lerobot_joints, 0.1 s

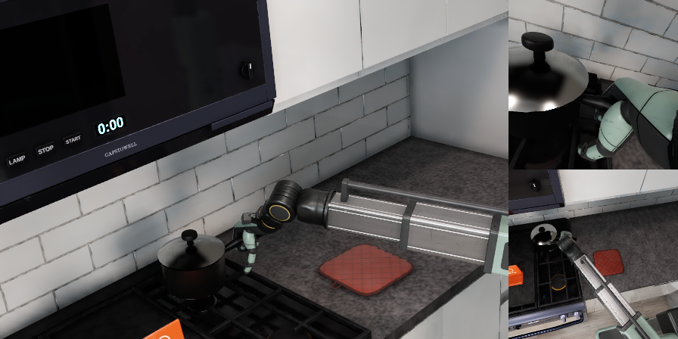R joints 64 97 145 137 -19 -57 53, 386 -746 100, 27 -14 -95, -29 -95 6, 11, tips 15 12 124, 20 38 70, 5 38 66, -9 37 60. Torso joints 607. Camera 1273 439 971, -58 -71 -40, -74 66 -11
{"j1.pos": 63.7, "j2.pos": 97.0, "j3.pos": 145.1, "j4.pos": 137.0, "j5.pos": -18.5, "j6.pos": -57.3, "j7.pos": 53.3, "grip.pos": 12, "thumb_x.pos": 15.4, "thumb_y.pos": 11.7, "thumb_z.pos": 124.3, "index_x.pos": 20.2, "index_y.pos": 38.0, "index_z.pos": 70.3, "middle_x.pos": 4.8, "middle_y.pos": 37.9, "middle_z.pos": 66.0, "ring_x.pos": -9.4, "ring_y.pos": 36.7, "ring_z.pos": 59.6, "t1.pos": 607.0}

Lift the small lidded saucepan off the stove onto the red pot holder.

{"j1.pos": 64.3, "j2.pos": 97.2, "j3.pos": 140.8, "j4.pos": 132.6, "j5.pos": -17.6, "j6.pos": -56.5, "j7.pos": 53.0, "grip.pos": 13, "thumb_x.pos": 15.2, "thumb_y.pos": 12.0, "thumb_z.pos": 124.3, "index_x.pos": 20.1, "index_y.pos": 38.0, "index_z.pos": 66.7, "middle_x.pos": 4.6, "middle_y.pos": 41.0, "middle_z.pos": 62.3, "ring_x.pos": -10.0, "ring_y.pos": 40.4, "ring_z.pos": 57.5, "t1.pos": 607.2}
